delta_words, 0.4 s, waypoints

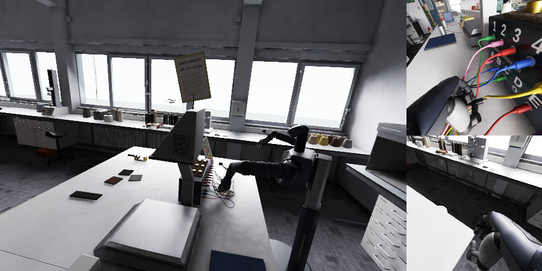R 637 539 1749, -46 88 -13, -7 10 99, 7, tips 17 32 106, 18 63 108, 6 43 74, -10 40 66, -22 39 60. L 167 730 1161, -43 89 12, 14 -7 99, 2, tips 18 -34 107, 19 -56 108, 7 -45 62, -10 -43 56, -22 -42 51. Base. Camera 761, 2 25 97, 100 -7 0

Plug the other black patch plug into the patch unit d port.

R right 0 open 1t500500500i500500500m500500500r500500499l500500500 L down 1 away 1 close 2t501494498i501505497m500500501r500500500l500500500
